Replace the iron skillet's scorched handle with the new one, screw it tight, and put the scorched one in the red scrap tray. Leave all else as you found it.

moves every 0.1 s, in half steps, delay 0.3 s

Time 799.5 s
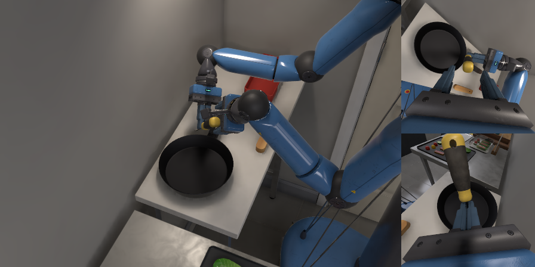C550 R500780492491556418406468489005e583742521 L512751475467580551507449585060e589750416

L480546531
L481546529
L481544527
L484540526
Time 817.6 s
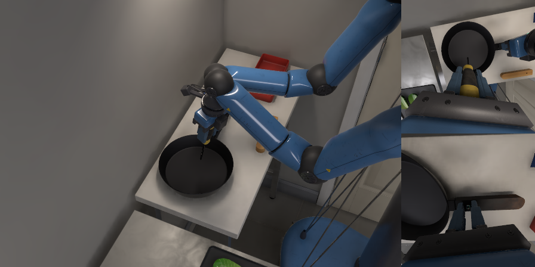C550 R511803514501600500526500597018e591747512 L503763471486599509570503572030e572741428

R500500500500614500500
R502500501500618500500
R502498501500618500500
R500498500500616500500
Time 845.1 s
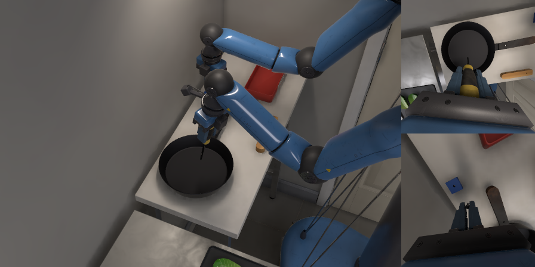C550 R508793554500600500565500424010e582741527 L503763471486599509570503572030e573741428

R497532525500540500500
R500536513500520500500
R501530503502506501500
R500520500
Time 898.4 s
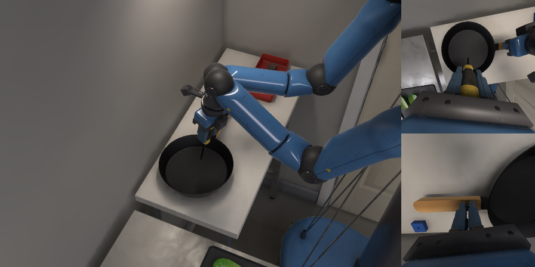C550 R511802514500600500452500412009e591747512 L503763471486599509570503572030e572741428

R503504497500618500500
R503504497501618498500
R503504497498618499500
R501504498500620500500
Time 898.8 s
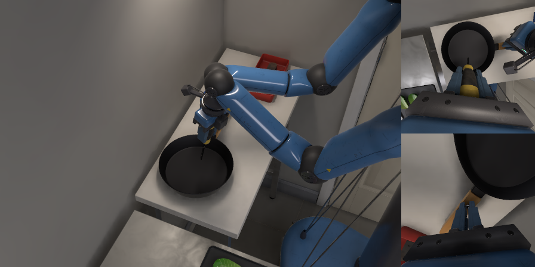C550 R511803515500600499402500483009e591747512 L503763471486599509570503572030e573741428

R501504498500620500500
R501504498500620500500
R501504498500612500515
R501504498500570500509
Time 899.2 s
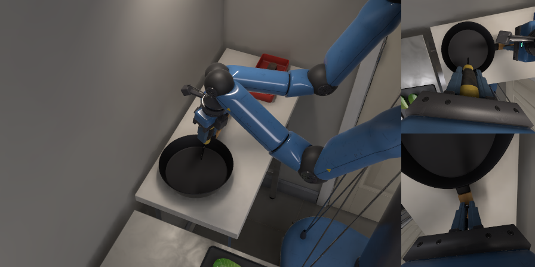C550 R512803515500600500425500566009e591747512 L503763471486599509570503572030e573741428

hold
hold
hold
hold
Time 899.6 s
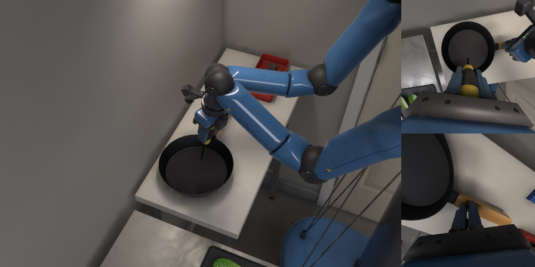C550 R512803514500600500480499598010e592747512 L503763471486599509570503572030e573741428

R500500500500492500500
R502500501498452499500
R502498501498406499500
R500498500500386500500
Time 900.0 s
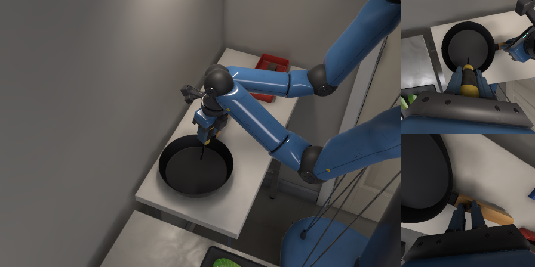C550 R511803514500600500479500598018e592747512 L503763471486599509570503572030e572741428

R498498499500382500500
R501500498500382500500
R501500498499384502500
R502500501499382502500
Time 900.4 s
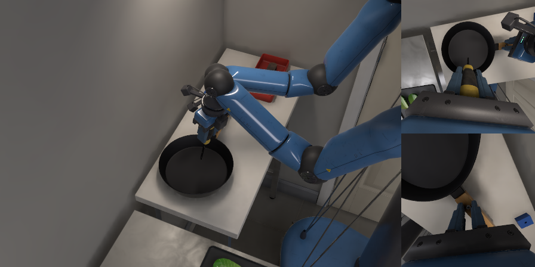C550 R512803514500600500421500562018e591747512 L503763471486599509570503572030e572741428

R502498501500382500500
R500498500500382500500
R500500500500382500500
R500500500500384500500
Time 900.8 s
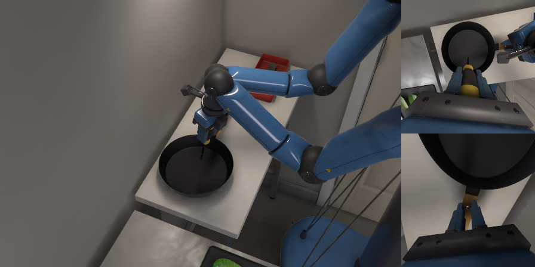C550 R512803514500600499403500477018e591747512 L503763471486599509570503572030e572741428

R500500500500382500500
R500498500500382500500
R502498501500382500500
R502500501500382500500
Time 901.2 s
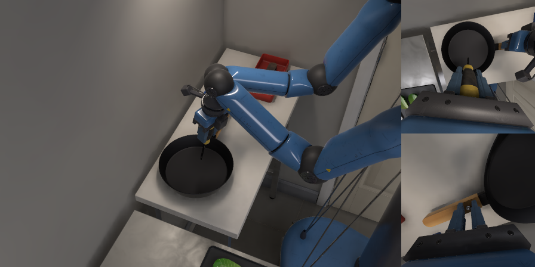C550 R512803514500600499457500410018e591747512 L503763471486599509570503572030e572741428

R500500500500382500500
R501500498500382500500
R501500498500382500500
R500500500500382500500
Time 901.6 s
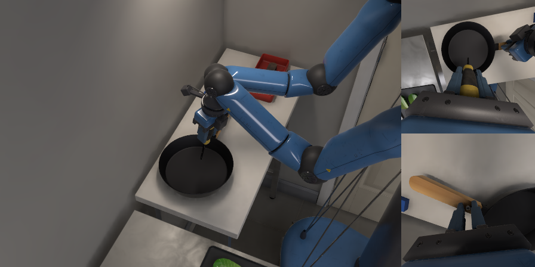C550 R512803514501600500544499410018e591747512 L503763471486599509570503572030e572741428

R500498500500382500500
R502498501500382500500
R502500501500382500500
R500500500500382500500
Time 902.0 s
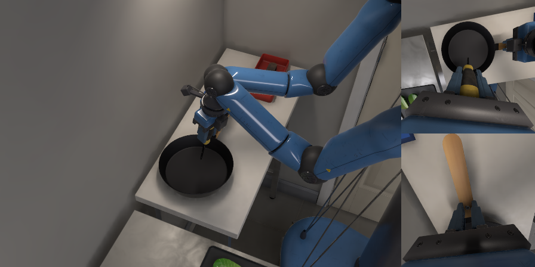C550 R512803514501600500598499478018e591747512 L503763471486599509570503572030e572741428

R500500500500384500500
R500498500497382501500
R500498500498390499488
R500500500500432500500
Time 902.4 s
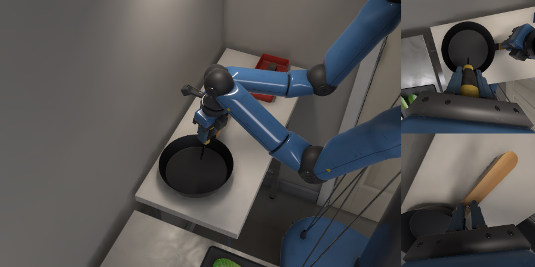C550 R512803514501600501578499563018e591747512 L503763471486599509570503572030e572741428

hold
hold
R502498501500500500500
hold
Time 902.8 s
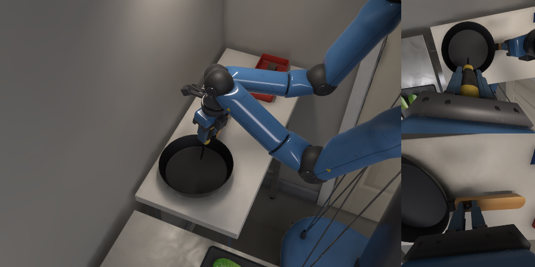C550 R512803514500600500525500597018e591747512 L503763471486599509570503572030e572741428

hold
hold
hold
hold
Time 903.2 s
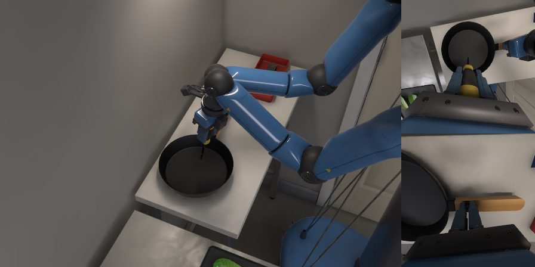C550 R512803514500600500525500597010e591747512 L503763471486599509570503572030e572741428

R503498499
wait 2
R503496499500550500500
R503494499500600500500
R503494499500616500500
R502494501500618500500
R502494501500618500500
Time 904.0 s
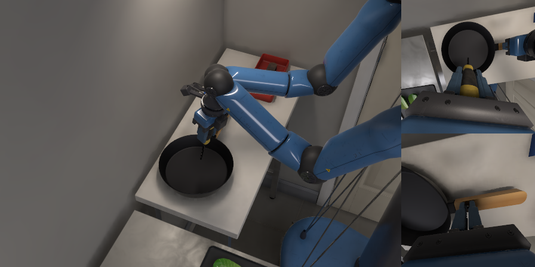C550 R512803514500600500558500581010e592747512 L503763471486599509570503572030e572741428

R502494501501618498500
R502494501501618498500
R502494501503616499500
R502494501502618501500
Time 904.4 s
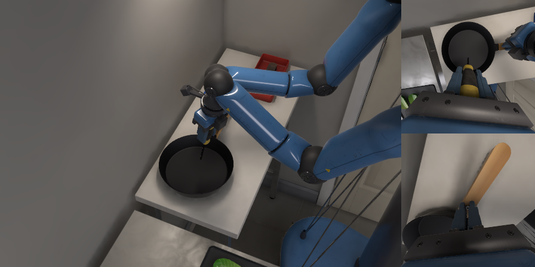C550 R512803514501600500600499505010e591747512 L503763471486599509570503572030e572741428

R502494501500618500500
R502494501500618500500
R502494501500618500500
R503494499500618500500
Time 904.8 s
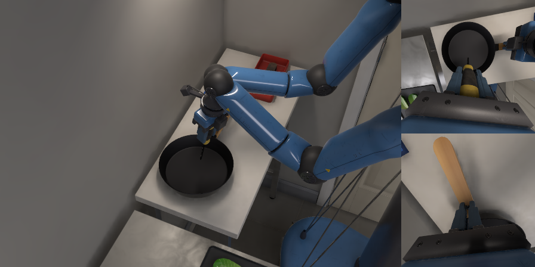C550 R512803514501600500566499425010e591747512 L503763471486599509570503572030e572741428

R503494499501618498500
R503494499501618498500
R502494501500618500500
R502494501502618501500
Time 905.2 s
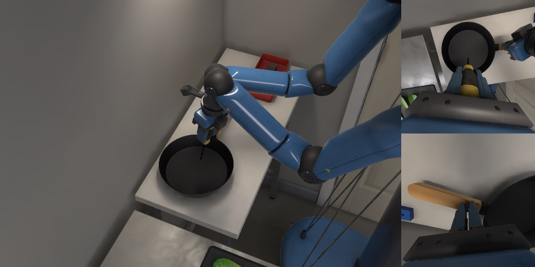C550 R512803514501600499483499401010e591747512 L503763471486599509570503572030e572741428

R500494500502618501500
R500494500500616500500
R500494500500618500500
R500496500500618500500
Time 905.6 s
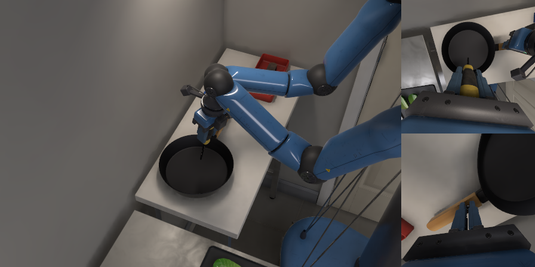C550 R512803514501600500412500452010e591747512 L503763471486599509570503572030e573741428

R500496500502618501500
R501496498502618501500
R501496498500618500500
R500496500500616500500
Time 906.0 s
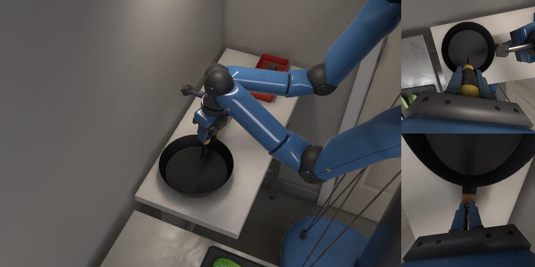C550 R512803514500600499408500538010e592747512 L503763471486599509570503572030e573741428

R500496500500608500514
R500496500500568500508
R500496500500524500500
hold
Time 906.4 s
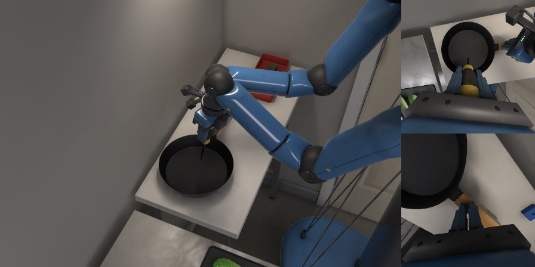C550 R512803514500600500470500595010e592747512 L503763471486599509570503572030e573741428

R504500500500492500500
R503500499500450500500
R503500499500406500500
R500500500500386500500
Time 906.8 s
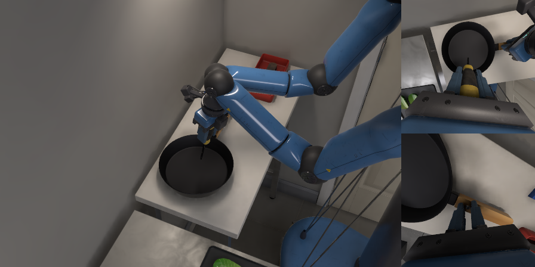C550 R512803514500600500478500598018e592747512 L503763471486599509570503572030e573741428

R500500500500382500500
R500498500500382500500
R502498501500382500500
R502500501499382502500
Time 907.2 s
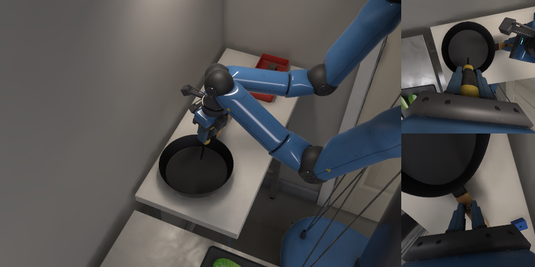C550 R512803514500600500415500553018e591747512 L503763471486599509570503572030e573741428

R503500499498382499500
R501500498500382500500
R500498500500382500500
R500498500500382500500
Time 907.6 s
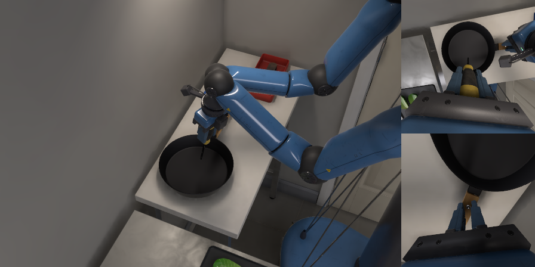C550 R512803514501600499406500466018e592747512 L503763471486599509570503572030e572741428

R500500500500382500500
R500500500500382500500
R500498500498382499500
R502498501498382499500
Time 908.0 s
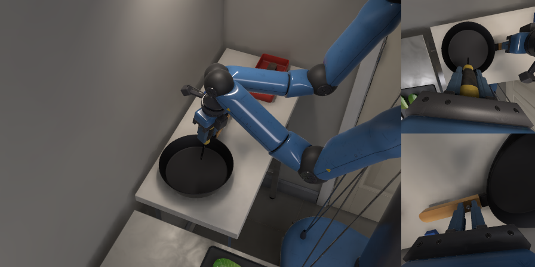C550 R512803514501600500468500405018e591747512 L503763471486599509570503572030e572741428

R502500501500384500500
R500500500500384500500
R500500500500382500500
R500498500499382502500
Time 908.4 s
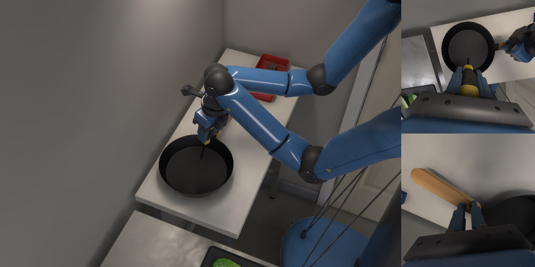C550 R512803514501600500554499416018e591747512 L503763471486599509570503572030e572741428

R500498500499382502500
R500500500500382500500
R502500501500382500500
R500498500500382500500
